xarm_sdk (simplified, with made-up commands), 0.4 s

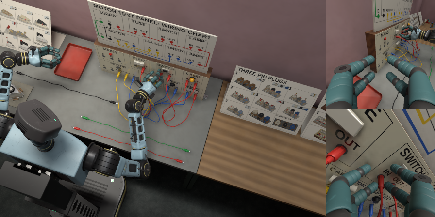R 607 -272 189, 97 -19 -15, -2 -68 73, 35, tips 19 -26 131, 19 26 131, -19 14 126, -19 -12 126. L 499 206 271, 55 -78 -29, -82 -57 0, 22, tips 19 19 131, 19 -19 131, -19 -19 131, -19 19 131. Base. Camera -169 -526 1682, 38 10 -92, 32 -95 2
right.set_servo_cartesian([606.7, -272.0, 189.2, 101.6, -41.6, 70.9])
right.set_gripper_position(270)
right.move_thumb(18.5, -25.7, 131.1)
right.move_index(18.6, 26.0, 131.4)
right.move_middle(-18.6, 13.8, 126.5)
right.move_ring(-18.6, -12.5, 125.9)
left.set_servo_cartesian([499.4, 206.4, 270.8, -180.0, -72.9, -55.0])
left.set_gripper_position(167)
left.move_thumb(18.6, 19.3, 130.9)
left.move_index(18.6, -19.0, 131.0)
left.move_middle(-18.6, -19.5, 131.2)
left.move_ring(-18.6, 19.2, 130.8)
base.move(0.0, 0.0, 0.0)

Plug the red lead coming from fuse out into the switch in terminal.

right.set_servo_cartesian([602.1, -271.9, 190.2, 101.5, -41.6, 70.9])
right.set_gripper_position(275)
right.move_thumb(18.5, -25.8, 131.0)
right.move_index(18.6, 26.5, 131.2)
right.move_middle(-18.6, 24.0, 130.7)
right.move_ring(-18.6, -24.4, 130.2)
left.set_servo_cartesian([495.8, 187.0, 260.2, -179.9, -72.9, -55.1])
left.set_gripper_position(170)
left.move_thumb(18.6, 19.5, 130.9)
left.move_index(18.6, -19.3, 131.1)
left.move_middle(-18.6, -19.8, 131.3)
left.move_ring(-18.6, 20.0, 131.0)
base.move(-0.3, 0.0, 0.0)
